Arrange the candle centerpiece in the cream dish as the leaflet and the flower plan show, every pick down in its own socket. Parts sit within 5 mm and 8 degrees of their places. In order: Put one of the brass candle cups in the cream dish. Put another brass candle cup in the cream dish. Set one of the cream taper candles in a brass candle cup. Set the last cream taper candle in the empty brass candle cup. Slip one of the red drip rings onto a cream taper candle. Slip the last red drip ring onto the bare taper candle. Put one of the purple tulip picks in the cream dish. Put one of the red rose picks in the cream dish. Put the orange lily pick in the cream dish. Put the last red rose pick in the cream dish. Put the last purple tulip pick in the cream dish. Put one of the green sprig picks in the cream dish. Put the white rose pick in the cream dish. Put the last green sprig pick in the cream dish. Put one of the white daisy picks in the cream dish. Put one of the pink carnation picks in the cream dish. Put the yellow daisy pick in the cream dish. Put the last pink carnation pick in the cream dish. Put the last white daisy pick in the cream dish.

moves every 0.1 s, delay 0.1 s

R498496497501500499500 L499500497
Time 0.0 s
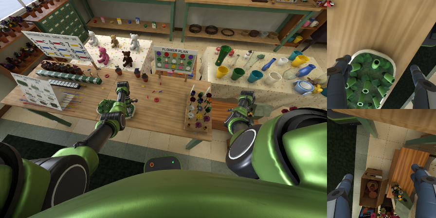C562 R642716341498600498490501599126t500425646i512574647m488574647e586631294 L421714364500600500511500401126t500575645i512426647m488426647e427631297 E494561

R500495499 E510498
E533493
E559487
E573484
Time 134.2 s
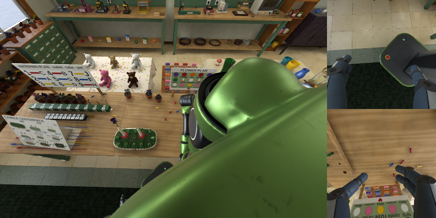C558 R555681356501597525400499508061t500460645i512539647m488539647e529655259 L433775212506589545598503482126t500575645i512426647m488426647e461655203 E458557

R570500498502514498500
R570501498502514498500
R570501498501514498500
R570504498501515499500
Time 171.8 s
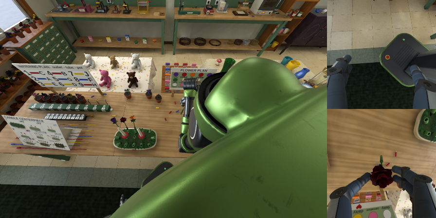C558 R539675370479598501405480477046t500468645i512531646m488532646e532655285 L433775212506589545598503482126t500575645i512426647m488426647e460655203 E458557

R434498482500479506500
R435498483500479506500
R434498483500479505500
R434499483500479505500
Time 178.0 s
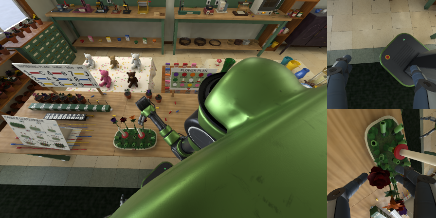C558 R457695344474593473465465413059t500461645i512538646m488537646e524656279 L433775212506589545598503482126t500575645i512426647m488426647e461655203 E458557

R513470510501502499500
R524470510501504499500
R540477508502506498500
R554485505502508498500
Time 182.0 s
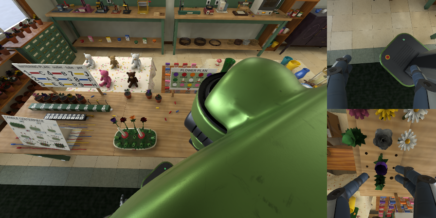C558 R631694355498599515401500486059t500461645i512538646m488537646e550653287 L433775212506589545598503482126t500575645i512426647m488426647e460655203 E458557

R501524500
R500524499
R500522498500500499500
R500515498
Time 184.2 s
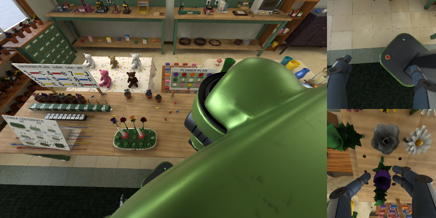C558 R631704355498599515401501486046t500468645i512532647m488531647e549653287 L433775212506589545598503482126t500575645i512426647m488426647e460655203 E458557

Rt500504500i500495500m500495500
Rt500504500i500495500m500495500
Rt500500501i500499500m500499500
Rt500503499i500497499m500498499
Rt500507498i500495499m500496499
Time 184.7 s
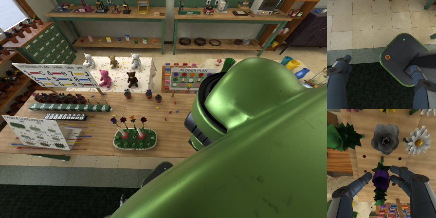C558 R631704355498599515401501486039t500470646i512528647m488526647e549653287 L433775212506589545598503482126t500575645i512426647m488426647e460655203 E458557

R500499498t500510497i500494498m500494498
R500489498
R500477498i500492498m500493498
R499468498
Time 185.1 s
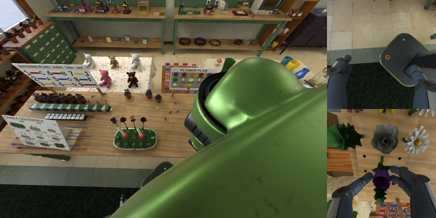C558 R631701355499599515401501486037t500472645i512527646m488526646e549653287 L433775212506589545598503482126t500575645i512426647m488426647e460655203 E458557

R494464498500498501500
R480464498499495503500
R464467497499492504500
R449474497498490504500
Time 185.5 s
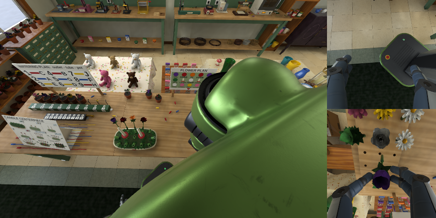C558 R627690355497599514401499483037t500472645i512527646m488526646e549653287 L433775212506589545598503482126t500575645i512426647m488426647e460655203 E458557

R440481496498489505500
R436487496498489505500
R434492495498489506500
R433495496498488506500
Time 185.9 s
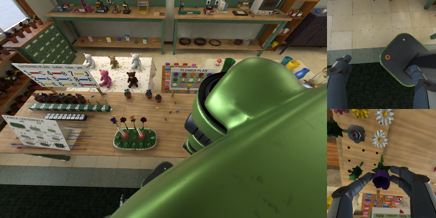C558 R607683354491599511404494471037t500472645i512527646m488526646e541655282 L433775212506589545598503482126t500575645i512426647m488426647e460655203 E458557

R433496496498488506500
R433496496498488506500
R433496496498489506500
R433497496498489506500
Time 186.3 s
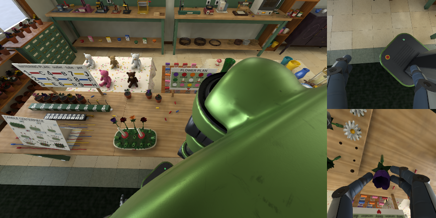C558 R584682354484598507410488458037t500472645i512527646m488526646e533656274 L433775212506589545598503482126t500575645i512426647m488426647e460655203 E458557

R433497496498489506500
R433497496498488506500
R433497496498488506500
R433498496498488506500
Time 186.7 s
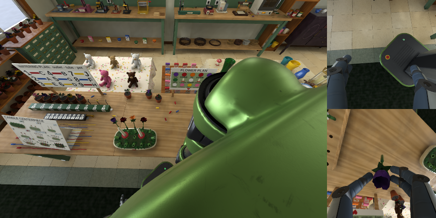C558 R560680353477597502417482447037t500472645i512527646m488526646e528656267 L433775212506589545598503482126t500575645i512426647m488426647e460655203 E458557

R432498496497489506500
R432498496497489506500
R432498496498489506500
R432498496498488506500
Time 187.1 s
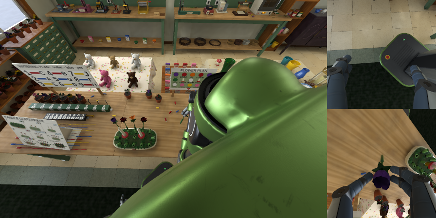C558 R537679352472596495426475437037t500472645i512527646m488526646e529656262 L433775212506589545598503482126t500575645i512426647m488426647e461655203 E458557

R432499496498488506500
R432499496497489506500
R432500496497489506500
R432502496497489506500
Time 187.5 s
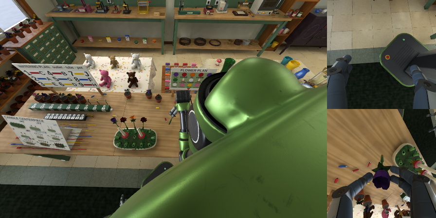C558 R514678352467594488437469429037t500472645i512527646m488526646e531656263 L433775212506589545598503482126t500575645i512426647m488426647e461655203 E458557

R432504495497488506500
R434509493497489506500
R438514491497489506500
R450520490498491505500
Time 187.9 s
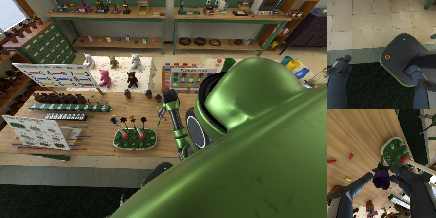C558 R491680350464591480449463423037t500472645i512527646m488526646e532656268 L433775212506589545598503482126t500575645i512426647m488426647e461655203 E458557

R464522490499494503500
R480517492499497502500
hold
hold
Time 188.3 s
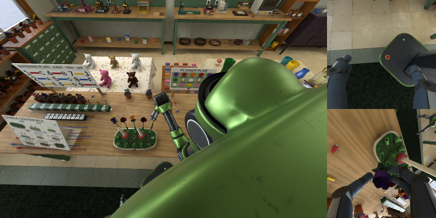C558 R480686347463590476456460420037t500472645i512527646m488526646e532656270 L433775212506589545598503482126t500575645i512426647m488426647e461655203 E458557

R499501498
hold
R500501498
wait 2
R500501499
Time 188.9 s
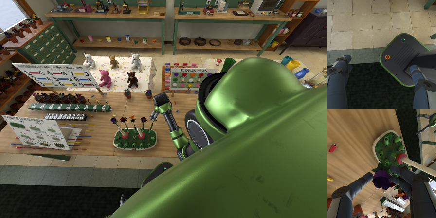C558 R479686347462589476456459420037t500472645i512527646m488526646e532656270 L433775212506589545598503482126t500575645i512426647m488426647e461655203 E458557

hold
R500501499
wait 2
R500502497
R500503497501500500500
R499505496502500500500
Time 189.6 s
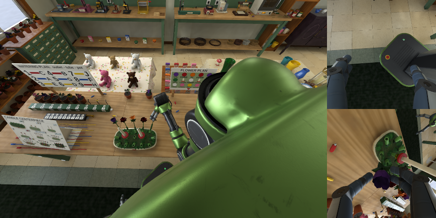C558 R479687347462589476456460420037t500472645i512527646m488526646e532656270 L433775212506589545598503482126t500575645i512426647m488426647e461655203 E458557

R499506496
R498506496502501500500
R498507496
R498507496
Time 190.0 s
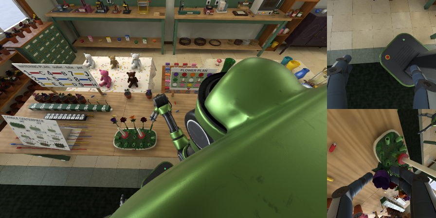C558 R479688347462590477456461419037t500472645i512527646m488526646e532656269 L433775212506589545598503482126t500575645i512426647m488426647e461655203 E458557

R499507496
R499507496
R499507496
R498507495
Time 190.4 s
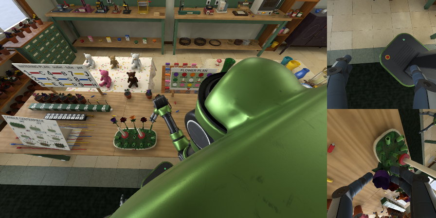C558 R478690346462590478455461419037t500472645i512527646m488526646e533656267 L433775212506589545598503482126t500575645i512426647m488426647e461655203 E458557

R498507495
R498507495
R499507496
R499507496
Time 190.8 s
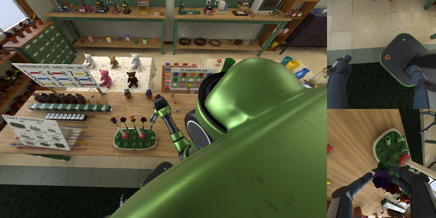C558 R477693345462590478455461419037t500472645i512527646m488526646e534656266 L433775212506589545598503482126t500575645i512426647m488426647e461655203 E458557

R499507496
R498507496
R498507496
R498507496
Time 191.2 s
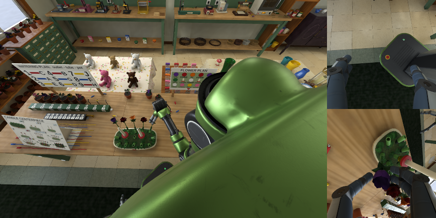C558 R477695344462590478455461419037t500472645i512527646m488526646e534656266 L433775212506589545598503482126t500575645i512426647m488426647e461655203 E458557

hold
hold
hold
hold
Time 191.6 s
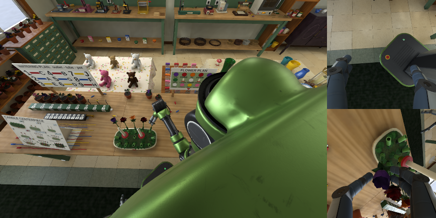C558 R476697344462590478455461419038t500472645i512528646m488526646e535656265 L433775212506589545598503482126t500575645i512426647m488426647e461655203 E458557

Rt500504499i500496499m500497499
R500501498t500500501i500499500m500499500
Rt500498500i500502500m500502500
Rt500497500i500503500m500503500
Rt500497499i500504500m500504500
Rt500493500i500507500m500508500
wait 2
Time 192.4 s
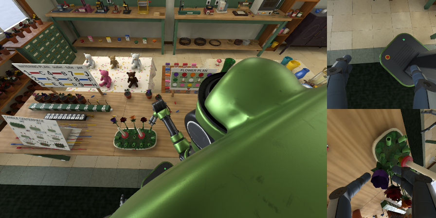C558 R476697344462590478455461419049t500466645i512533647m488532646e535656265 L433775212506589545598503482126t500575645i512426647m488426647e461655203 E458557

hold
hold
R502494500
R506481505
R514470510
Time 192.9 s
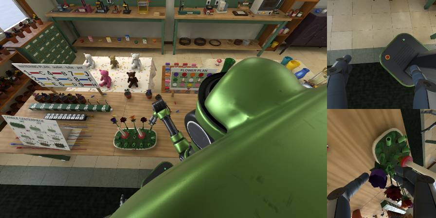C558 R477696344462590478455461419055t500463645i512536646m488535646e535656265 L433775212506589545598503482126t500575645i512426647m488426647e461655203 E458557

R525466514501502499500
R539470514501504497500
R552476514502507496500
R562484513503508495500
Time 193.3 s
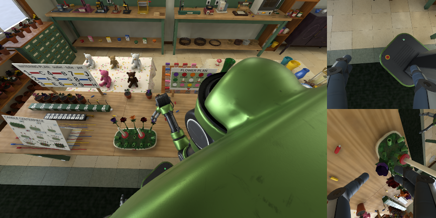C558 R484686349463590479453462420055t500463645i512536646m488535646e533656268 L433775212506589545598503482126t500575645i512426647m488426647e461655203 E458557

R567491512503509495500
R570495510503509495500
R571498509503509495500
R571500509503508494500
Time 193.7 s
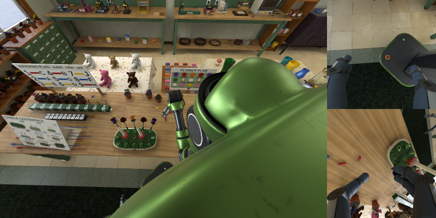C558 R506681354465593486444467424055t500463645i512536646m488535646e532656266 L433775212506589545598503482126t500575645i512426647m488426647e461655203 E458557

R571501509503508494500
R571501509503508494500
R571501509503509495500
R571501509503509494500
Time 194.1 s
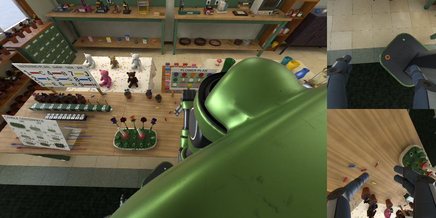C558 R530681357469595492435473429055t500463645i512536646m488535646e530656266 L433775212506589545598503482126t500575645i512426647m488426647e461655203 E458557

R571501508503509494500
R571501508503508494500
R571502508503508494500
R572502509503509494500
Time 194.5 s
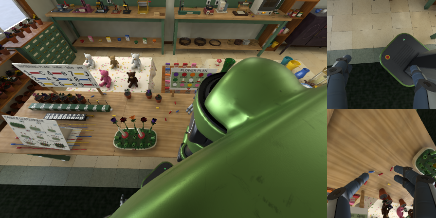C558 R554681361474597498426479436055t500463645i512536646m488535646e531656271 L433775212506589545598503482126t500575645i512426647m488426647e461655203 E458557

R572502508503509494500
R571502508503509495500
R571502508503508495500
R571502509503508495500
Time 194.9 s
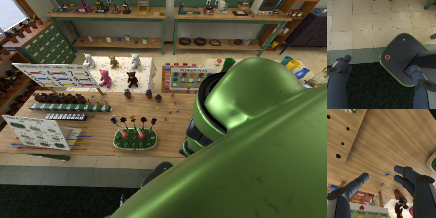C558 R578681364480598504419486443055t500463645i512536646m488535646e536656280 L433775212506589545598503482126t500575645i512426647m488426647e461655203 E458557

R571503509503508494500
R571504509503508494500
R570506509503508495500
R569510509503508495500
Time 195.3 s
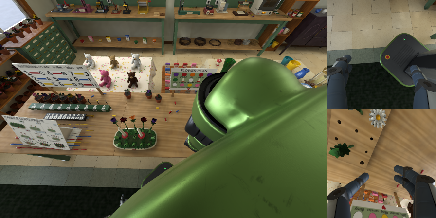C558 R602682368486599508414492450055t500463645i512536646m488535646e545654288 L433775212506589545598503482126t500575645i512426647m488426647e460655203 E458557

R566516509503508495500
R557523507503507495500
R541528505502505496500
R524525502
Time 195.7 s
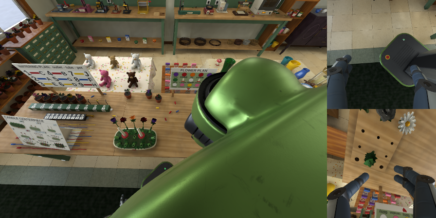C558 R625687371491599512409497458055t500463645i512536646m488535646e555650295 L433775212506589545598503482126t500575645i512426647m488426647e460655203 E458557

R511516501501502498500
R504507499501501499500
hold
R500501498
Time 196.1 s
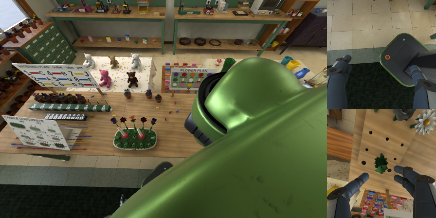C558 R631693372494599514408500461055t500463645i512536646m488535646e557649296 L433775212506589545598503482126t500575645i512426647m488426647e460655203 E458557

hold
R500502498
R500507499
R500514499
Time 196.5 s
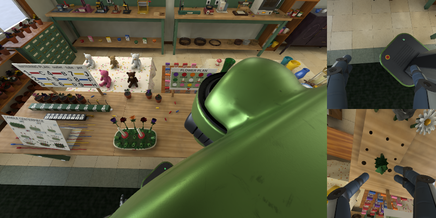C558 R631694372494599514408500461055t500463645i512536646m488535646e557649296 L433775212506589545598503482126t500575645i512426647m488426647e460655203 E458557

R500519500
R500521499
R500521498
R500521498
